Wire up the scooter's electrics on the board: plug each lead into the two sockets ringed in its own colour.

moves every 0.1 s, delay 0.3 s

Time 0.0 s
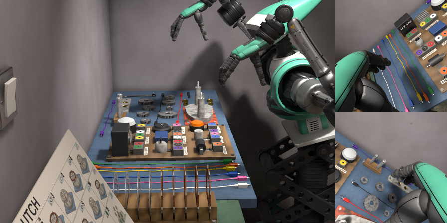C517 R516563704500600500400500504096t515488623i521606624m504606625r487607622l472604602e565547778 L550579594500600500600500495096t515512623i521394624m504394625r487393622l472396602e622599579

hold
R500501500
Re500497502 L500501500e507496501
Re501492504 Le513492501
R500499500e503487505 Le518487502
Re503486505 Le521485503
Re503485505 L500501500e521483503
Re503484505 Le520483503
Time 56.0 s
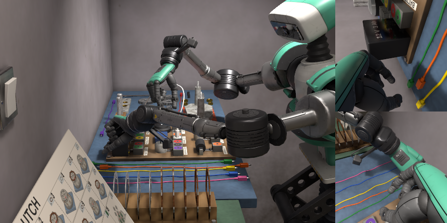C517 R496602611523593471421501438016t515525624i515568625m506544574r490540566l479539559e551605691 L450630592424565501500500400011t515472624i516435625m507457574r490460566l479461560e540588506

L500515500
L500506500
hold
Lt501499500
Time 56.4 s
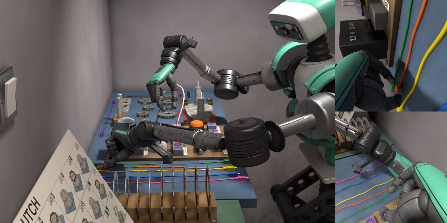C517 R496603611523593471421501438016t515525624i515568625m506544574r490540566l479539559e551605691 L450642592424565500500500400011t515472624i516435625m507457574r490460566l479461560e540594507

hold
Li500499500
hold
L500500499
L500499499500501499500t501494500i500504500
hold
Li500504500
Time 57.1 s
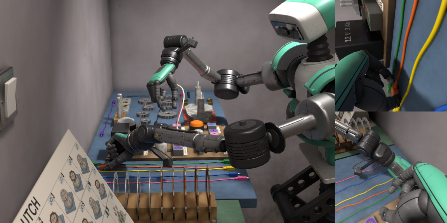C517 R496602611523593471421501438016t515525624i515568625m506544574r490540566l479539559e551605691 L450643592423564500500501400011t514472624i515435625m507457574r490460566l479461560e540594507

Lt501495500i501504500
Lt500495500i500504500
Lt500495500i500505500
Lt500498499i500502499
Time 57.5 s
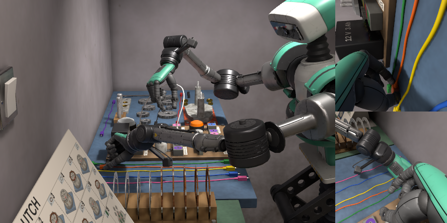C517 R496602611523593471421501438016t515525624i515568625m506544574r490540566l479539559e551605691 L450643592424565501500501400004t515467625i515438625m507457574r490460566l479461560e540594507

Lt501494498i501506498m500500499r500500499l500500499
L500500500m500500497r500500497l500500497
Lt501493498
Lm500500497r500500497l500500497
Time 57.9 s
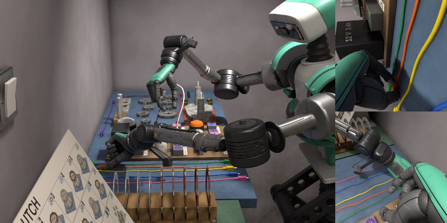C517 R496602611523593471421501438016t515525624i515568625m506544574r490540566l479539559e551605691 L450643592424565501499501400001t515464625i515440626m507457574r490460566l479461560e540594507

Lm500500497r500500497
Lt501494498i501506498m500500497l500499498
hold
Lm500500497r499499498l500499498
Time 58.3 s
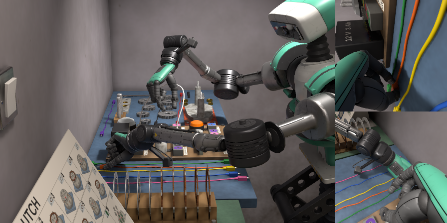C517 R496602611523593471421501438016t515525624i515568625m506544574r490540566l479539559e551605691 L450643592424565501500501400000t515464624i516441625m507457571r491460563l479461557e540594507

L501498500
R501497500 L501489498500498500500
R501494499 L501478495500497501500
R502495497 L501466490500495501500e503484490
R503499496500501500500 L502459486500494500500
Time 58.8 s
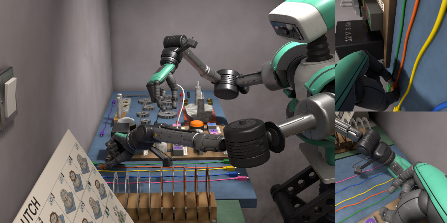C517 R496602611523593471421501438016t515525624i515568625m506544574r490540566l479539559e551605691 L450643592424565501500501400000t515464624i516441625m507456567r490460560l478459554e540594507

R504505497500502500500 L503452484500493500500
R503510498500504500500 L505449486500493500500
R502513499500504500500 L507446492500492500500
R501515499500504500500 L510445497500492500500
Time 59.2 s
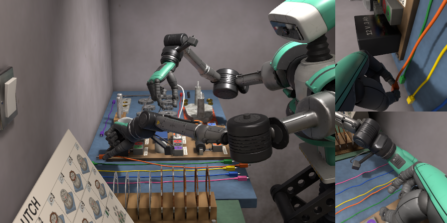C517 R496601611523593471421501438016t515525624i515568625m506544574r490540566l479539559e551605691 L450633589423564497505501400000t515464624i516441625m507456566r490460559l478459554e541589503

R501515500500504500500 L512445500500492499500t501493498r500499499e501474500
R501515499500503500500 L513445501500491499500t501494498
R501514500500502500500 L514445502500491500500
R501515500500502500500 L516446503500491500500r500499500
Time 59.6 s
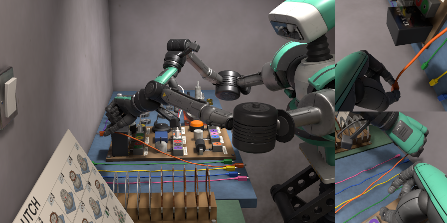C517 R497605610522593470418501442016t515525624i515568625m506544574r490540566l479539559e553607692 L452613584424564489515501401000t515464624i516441625m507456566r490460559l478459554e543581500

R500515500500503501500 L517446503500491500500
R500515500 L519446503500490500500e501470510
R500515500500502500500 L521448503499490500500
R501515500 L523450502499490500500
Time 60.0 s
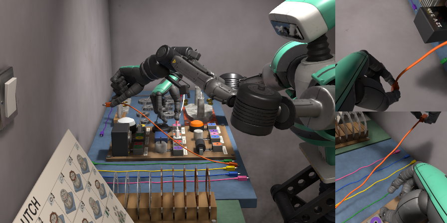C517 R497612610521593469416501446016t515525624i515568625m506544574r490540566l479539559e555610694 L458588584427565479528501404000t515464624i516441625m507456566r490459559l478459553e543571501

R501514499500502500500 L523453502500490500500
R500513500 L524457501500490500500
R500512500500501500500 L524462500500490500500
R500511500500501500500 L524467498500491500500e507476509
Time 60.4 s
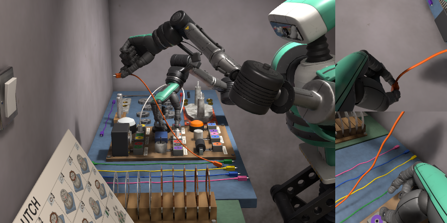C517 R497618610520593469415501448016t515525624i515568625m506544574r490540566l479539559e558613695 L467567585430564469540500409000t515464624i516441625m507456566r490458559l478459553e544560505

R501510500 L523473497500492500500
R501508500500501500500 L522477496500492500500
R501507500500501500500 L520483496500493500500
R500506499 L517485496500494500500
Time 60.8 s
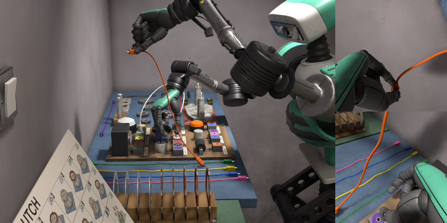C517 R497624610519593468414500449016t515525624i515568625m506544574r490540566l479539559e560614695 L476552584435564460552501415000t515464624i516441625m507456566r490458559l478459553e545551509

R500505500 L515489496499495500500
R500504500 L513492497499496499500
R500503500 L510495498500497499500
L507497498
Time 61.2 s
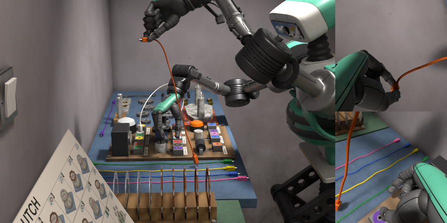C517 R497627610519593468413500451016t515525624i515568625m506544574r490540566l479539559e561615696 L484544582439564454560501420000t515464624i516441625m507456566r490458559l478459553e548545511

L504501499500499500500
L502503499
hold
hold
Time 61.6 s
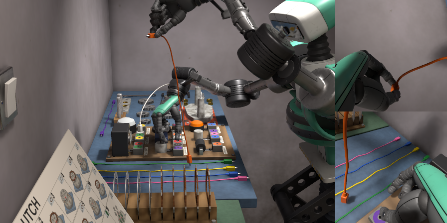C517 R497628610519593468413500451016t515525624i515568625m506544574r490540566l479539559e561616696 L489542581441565452564500423000t515464624i516441625m507456566r490458559l478459553e549543511

hold
hold
R503501497504500501500
R506504492508500501500
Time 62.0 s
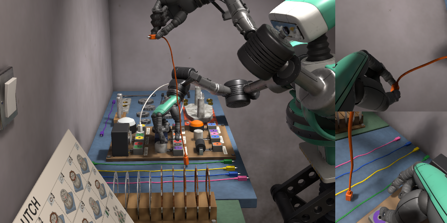C517 R497628610519593468413500451016t515525624i515568625m506544574r490540566l479539559e561616696 L489543581441564451564500423000t515464624i516441625m507456566r490458559l478459553e549543511

R513509482511500502500
R517514475512500502500
R518515475510499502500
R514513480506499501500
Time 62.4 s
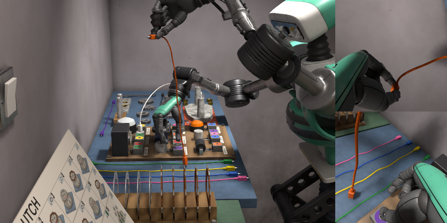C517 R498629609518595473413502451016t515525624i515568625m506544574r490540566l479539559e560615695 L489543581441564451564500423000t515464624i516441625m507456566r490458559l478459553e549543511

R508508489503500500500
R503503496501500500500
hold
hold
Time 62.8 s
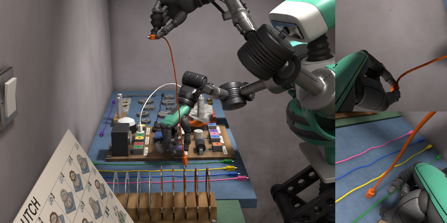C517 R504634601516598485413507451016t515525624i515568625m506544574r490540566l479539559e556617689 L489543581441565451564500423000t515464624i516441625m507456566r490458559l478459553e549543511

hold
R499502497494496496500
R499504494488492492500
R499506493485490490500
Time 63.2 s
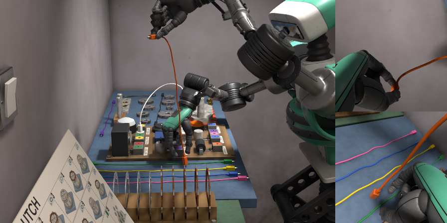C517 R505635599516598487413507451016t515525624i515568625m506544574r490540566l479539559e555617688 L489543581441564451564500423000t515464624i516441625m507456566r490458559l478459553e549543511

R499505492485491491500
R502504491490494495500
R506501491496498498500
R506500493
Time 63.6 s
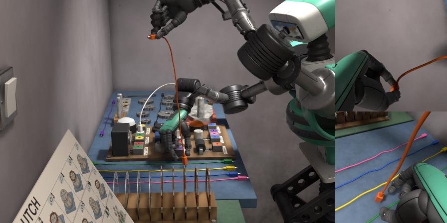C517 R505637596528593474420508441016t515525624i515568625m506544574r490540566l479539559e557619688 L489543581441564451564500423000t515464624i516441625m507456566r490458559l478459553e549543511

R503500497
hold
Rt500503500i500499500
Rt500505500i500496500 L500500500
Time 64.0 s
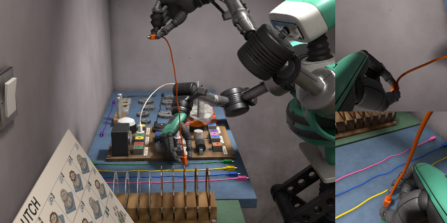C517 R507638593532590470422507438016t515525624i515568625m506544574r490540566l479539559e558622687 L489543581441564451564500423000t515464624i516441625m507456566r490458559l478459553e549543511

hold
Rt500504500i500496500
Rt500503500i500496500
Rt500503500i500496500
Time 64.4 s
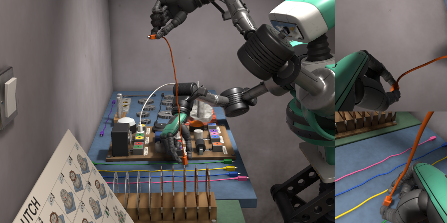C517 R507638593532590470422507438012t515529624i516566625m506544574r490540566l479539559e558622687 L489543581441564451564500423000t515464624i516441625m507456566r490458559l478459553e549543511

Rt500504500i500496500
Ri500496500
Rt499504500i500496500
Rt499504500i500495500
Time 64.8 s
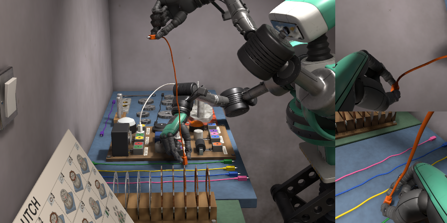C517 R507638593532590470422507438006t515532624i516562625m506544574r490540566l479539559e558622687 L489543581441564451564500423000t515464624i516441625m507456566r490458559l478459553e549543511

Rt500503499i500497499
Rt501507497i501492497m500500498r500500498l500500499
Rt501512495i502488495m501500497r500500497l500500497
Rt502512496r500500497l501500497
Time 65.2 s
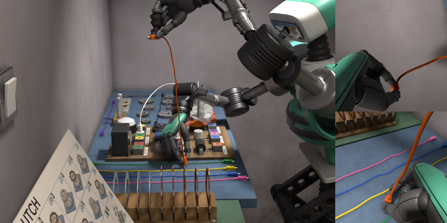C517 R507638593532590470422506438001t515535625i516559626m506544574r490540566l479539559e558622687 L489543581441564451564500423000t515464624i516441625m507456566r490458559l478459553e549543511

Rt502513496m500500497r500500497
Rm500500497r500500497l501501498
Rm500500497r500500497l500500498
hold
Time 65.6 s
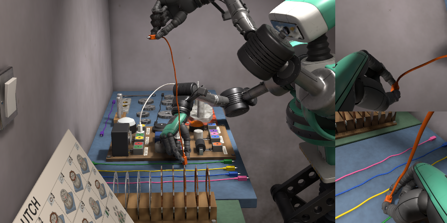C517 R507638593532590470422507438000t515535624i516557625m507544571r490540563l479540556e558622687 L489543581441564451564500423000t515464624i516441625m507456566r490458559l478459553e549543511

Rt501512496m500500497r500500497l500500498
Lt500494499
R500494500 L501500500501501499500
R500485501m500500497r500501498l500501498 L501500500504502496500
R500475503 L503501500507503492500
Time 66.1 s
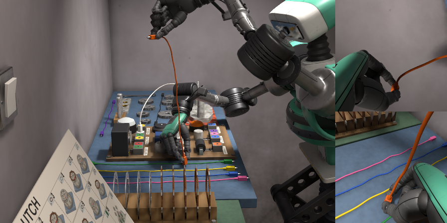C517 R507638593532590470422507438000t515536624i516558625m507544568r490540559l479540554e558622687 L489543581441564451564500423000t515464624i516441625m507456566r490458559l478459553e549543511

R500467506 L506504501509503489500
R500460510m500501498r499502499l500501499 L511508503510504487500e499507494
R499456514 L516514505511505485500e499509492
R499456518 L521519506512505484500e498512490
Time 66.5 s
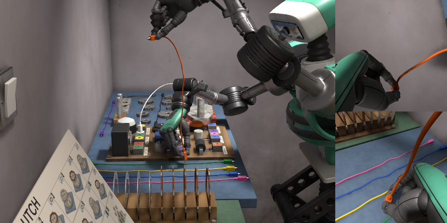C517 R507633593532590470422506438000t515536624i516558625m507545564r491541557l479541551e557620687 L490543581444570456562500422000t515464625i516441625m507456566r490458559l478459553e549544510

R498456520 L525523508511505483500e498515488
R498457523500501500500 L529527509511505483500t501493498i501507498m500499499
R499459526500503501500e498479511 L533531511511506483500t501494498i501506498r500500499l500500499
R499460529500506501500 L535533512511505483500t501493498i501507498
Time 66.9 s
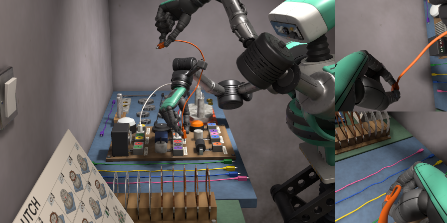C517 R506616599531590470422506438001t515536624i516558625m507546563r490542556l478542551e553614688 L496549584457585470557500418000t515464625i516441625m507456566r490458559l478459553e548548507

R499463531500508502500 L537535513510505483500t501491497i501508497m500500499
R498467534501509502500 L539538513510505482500t501490497i501510497m500500498r500499499l501499499
R498470537501510502500 L539539514509506482500t501489496r500499498
R497477541501511502500 L539540514509505482500t501488496i502512496l500499499
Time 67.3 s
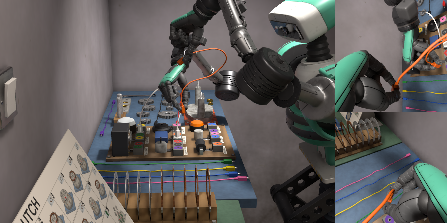C517 R506599609529590468419505442001t515536624i516558625m507546562r490543556l478542551e552605693 L509562588476596486551501414001t515464625i516441625m507455565r490458558l478459553e547555502

R498488545500512502500 L538540514509505482500t501487496i502513496e501525490
R498504544501513502500 L538540514509505482500m499500499e502526490
R498520539501512502500 L537539514508506482500t502487496e502527490
R498533530501511502500 L535538513508506481500t502489496i502510496
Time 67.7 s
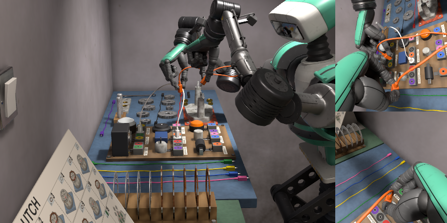C517 R505588621522591466413503452001t515536624i516558625m507546562r490543556l478542551e556600700 L524575593497600498546500411000t515463624i516441625m507455564r490457557l479458552e546566497

R499541522501509502500 L531537511508505481500t502488496i502512496
R500545515501508502500 L527535510507505481500t502487496
R500547511501507501500e536499516 L524532509507505481500t501491497i501508497
R500545507501506501500 L520528508506505482500t501494498i501505498m500500501
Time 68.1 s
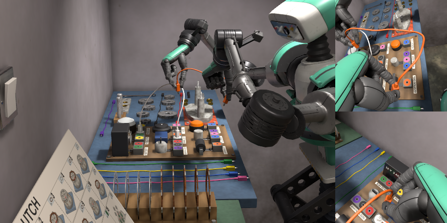C517 R504591638514592463405501467001t515536624i516558625m507546562r490543556l478542551e570601710 L540591599522597509539500408000t514463624i516442625m506455563r490457556l478458551e547577494

R500542505501505501500 L514523506506504484500m500500502r500500501l501501501
R501536502500504501500 L509517504505504486500
R500530501 L505512502504503488500m500500502r500501502
R500522501500502500500 L503508501502503491500
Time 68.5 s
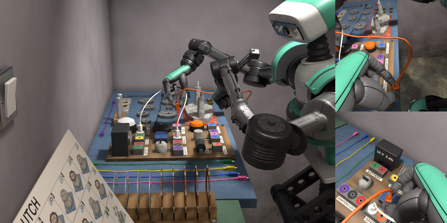C517 R503612644507593463402499479001t515536624i516558625m507546562r490543556l478542551e585601716 L553606604550585516531499405000t515464624i516441625m506455563r490457556l478458551e548589493

R500515501 L500505500502502494500
R501509500 L500503500501501496500
hold
hold
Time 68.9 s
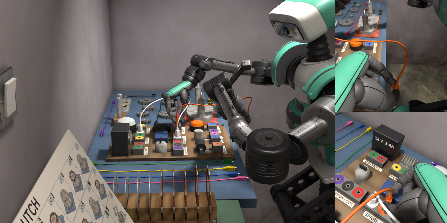C517 R503625645505593463402498483001t515536624i516558625m507546562r490543556l478542551e590601718 L556611605564574518527500404000t515463624i516441625m506455565r490458558l479459552e549597493

hold
R500502500499501501500
R499504501
R500505501
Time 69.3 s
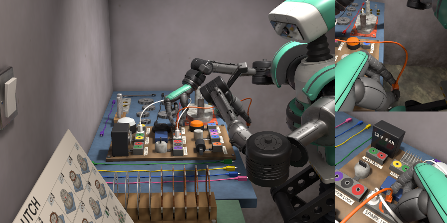C517 R503627645505593463401498483001t515536624i516558625m507546562r490543556l478542551e591601718 L556611605567572518526500403000t515463624i516441625m506455566r490458558l479459552e549598494

R500505500 Lt502495499l500500501
R500506500
R500507500
hold
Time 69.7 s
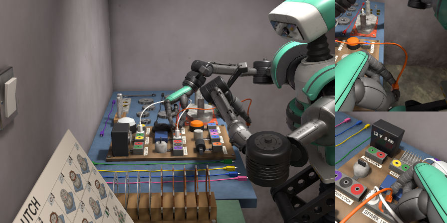C517 R503628645504593462401497484001t515536624i516558625m507546562r490543556l478542551e592601718 L556611605567572518526500403000t515463624i516441625m506455566r490458558l479459552e549598494

hold
hold
R501507500500500500500t501515495i503485494m500499501l500500501
R501511500500499501500t502523491i505477490
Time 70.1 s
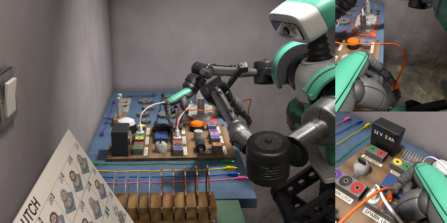C517 R503630645503593462401497484001t516536624i516558625m507546562r490543556l478542551e592601718 L556611605567572518526500403001t516464625i516441625m506455566r490458558l478459553e549598494

R501513501500492501500t502527488i505474487
R500513501501485500500i505474487
R499514501501481499500t501527488m500500499
R499512500500480499500i505473487
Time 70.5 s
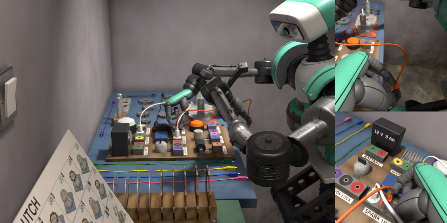C517 R503631645502592462402495483000t517536624i516557625m507545563r490543556l478542551e593600719 L557611605567572518526500403001t516464625i516441625m506455566r490458558l478459553e549598494

R500513500500479499500
R500513500501480499500
R500513500501487499500
hold
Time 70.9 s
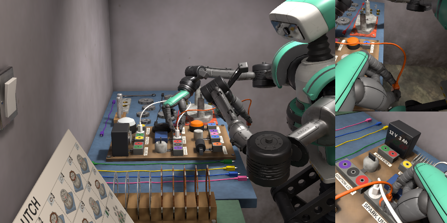C517 R503633645511593464409494459000t519537624i516557625m507545563r490543556l478542551e591604717 L557611605567572518526500403001t516464625i516441625m506455566r490458558l478459553e549598494

Lt500494498
R502512499501499498500
hold
hold
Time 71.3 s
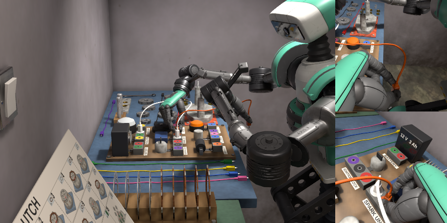C517 R503633645515593465416494446000t521537623i516557625m507545562r490543556l478542551e587608715 L557611605567572518526500403001t516464625i516441625m506455566r490458558l478459553e549598494

hold
Re501515494
Re501526488
Re501532484
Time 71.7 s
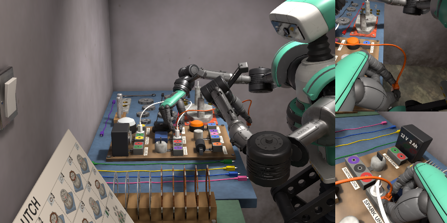C517 R503633645516593466416494446000t521537623i516557625m507545562r490543556l478542551e587608715 L557611605567572518526500403001t515464624i516441625m506455566r490458558l478459553e549598494

R502512500e501526486
Re501516491
hold
hold
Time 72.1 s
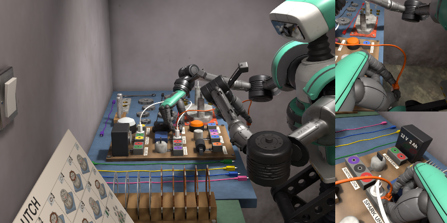C517 R503633645516593465416494446000t521537623i516557625m507545562r490543556l478542551e587615711 L557611605567572518526500403001t515464624i516441625m506455566r490458558l478459553e549598494

hold
R501508500501500500500t498516494i503483493
R500503500500501501500t500503499i501497499
R500502500t500499500i500501500
R500499500t499499500i499501500
R499491503t499499500i499501500 L499499500
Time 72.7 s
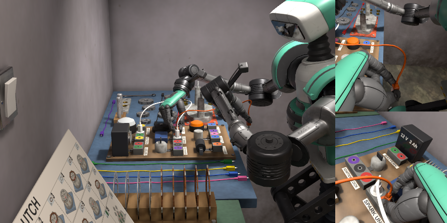C517 R503633645515593466416494446000t521537623i516557625m507545562r490543556l478542551e586619709 L557611605567572518526500403001t515464624i516441625m506455566r490458558l478459553e549598494

R499481507t499498500i499502500 L499499500500498500500
R505474515t500496500i500504500 L497499501500496500500
R514472521t499496500i500503500m500500501 L496499502500494501500
R522470526t497497500i500502500m500500502r500499504l500499501 L490498505500492501500
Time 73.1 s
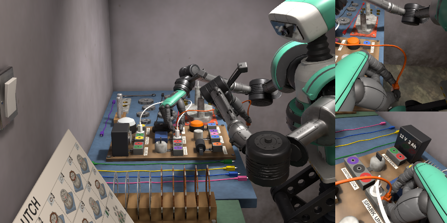C517 R502632646515593465416493446002t521535624i516560625m507545562r490543556l478542551e587618709 L556611605567572518526500403001t515464624i516441625m506455566r490458558l478459553e549598494

R527469528t496498500i500502500m500499507l501497504 L484498509500490501500
R531469529500498499500t495498500m500499504r500498507l501498506 L478499512499489501500e494492504
R535467530500496499500t496495501m499499507 L476500514499489501500
R497502498500501501500t497490502i499500500r500499505l500499503e496501499 L509499499500502500500 B500500499
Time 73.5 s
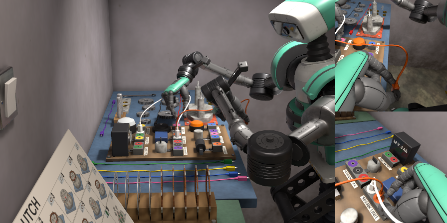C517 R506622652514593465416493447008t521531624i516563625m507545563r490543556l478542551e590613714 L555611606566572522532500405001t515464624i516441625m506455566r490458558l478459553e550597493

R502500501500502502500t499486502m500500505r500500502l500498502 L524497496 B500500500
Rt500486502l500497502
R503495503499503504500t501485501l500497502
Rt501487501m500501501l500497502
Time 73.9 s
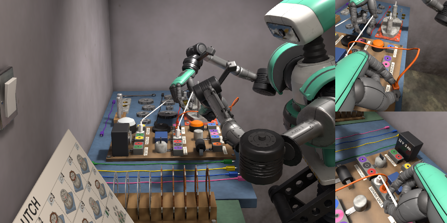C517 R513616658521592467419498442001t514538623i515565625m506543571r490540564l478542559e595609716 L545611608563572529543499410001t515464624i516441625m506455566r490458558l478459553e548595493

R501493506t502487501
hold
R503492505t502490501l500498500
R496490497t502490501l500498499
